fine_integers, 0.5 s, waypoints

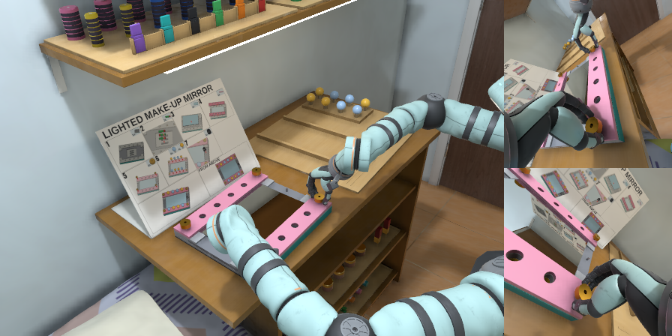R 608 41 50, 0 0 -100, 97 -26 0, 27, tips 14 20 105, 18 59 105, 4 59 105. L 619 323 51, 0 1 -100, -47 88 1, 28, tips 12 -18 105, 18 -60 105, 3 -58 105. Base. Camera 180 838 754, 53 -64 -56, -79 -61 -5
60788,4105,5045,24893,19095,-6,2686,1384,1969,10482,1815,5908,10519,413,5923,10536,61864,32308,5104,7668,-30434,-126,2802,1242,-1836,10491,1775,-5986,10520,340,-5811,10478,0,0,0

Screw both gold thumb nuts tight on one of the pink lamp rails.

60648,4011,5026,12427,28850,-18,3119,1345,1788,10481,1764,6095,10512,413,6164,10538,61812,32262,5011,22435,-21927,-82,3191,1311,-1718,10385,1770,-6096,10516,337,-6066,10470,1,13,5
